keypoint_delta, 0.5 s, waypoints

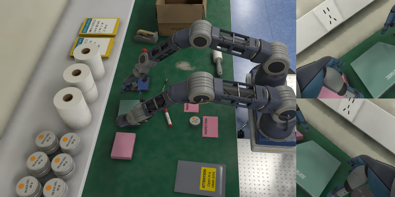R -229 1302 1155, -3 96 -29, -100 -1 8, 61, tips 13 -11 103, 13 89 104, 5 36 62, -9 33 56. L -243 1302 959, 1 96 29, 100 1 -7, 60, tips 13 10 103, 13 -89 104, 5 -37 63, -9 -33 56. Camera 1370, -8 76 65, 99 10 0

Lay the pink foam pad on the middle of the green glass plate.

R492481390494496481485490484t501500500i500500500m500500500r500500500 L574425443467501524478494487t500500500i501500500m500500500r500500500
